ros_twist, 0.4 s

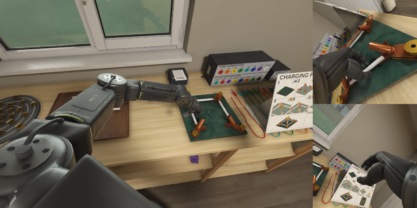R 511 -289 371, 58 27 -76, 69 32 64, 28, tips 13 19 105, 20 59 105, 5 60 105, -8 34 55, -18 33 50. L 609 108 37, 8 6 -100, -68 74 -1, 18, tips 12 -24 104, 20 -55 106, 5 -55 106, -8 -34 51, -18 -33 45. Base. Head 32 48. Camera 120 41 630, 57 36 -74, 53 -85 0

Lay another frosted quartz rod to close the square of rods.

right_twist: {linear: {x: 0.000, y: 0.000, z: 0.000}, angular: {x: 0.00, y: 0.00, z: 0.00}}
right_gripper: {position: 0.028}
right_thumb: {thumb_x: 0.000, thumb_y: 0.000, thumb_z: 0.000}
right_index: {index_x: 0.000, index_y: 0.000, index_z: 0.000}
right_middle: {middle_x: 0.000, middle_y: 0.000, middle_z: 0.000}
right_ring: {ring_x: 0.000, ring_y: 0.000, ring_z: 0.000}
right_little: {little_x: 0.000, little_y: 0.000, little_z: 0.000}
left_twist: {linear: {x: -0.011, y: 0.018, z: 0.043}, angular: {x: 0.00, y: 0.00, z: 0.05}}
left_gripper: {position: 0.019}
left_thumb: {thumb_x: 0.000, thumb_y: 0.000, thumb_z: 0.000}
left_index: {index_x: 0.000, index_y: 0.000, index_z: 0.000}
left_middle: {middle_x: 0.000, middle_y: 0.000, middle_z: 0.000}
left_ring: {ring_x: 0.000, ring_y: 0.000, ring_z: 0.003}
left_little: {little_x: -0.001, little_y: -0.001, little_z: 0.003}
cmd_vel: {linear: {x: 0.000, y: 0.000}, angular: {z: 0.000}}
head: {pan: 0.00, tilt: 0.00}
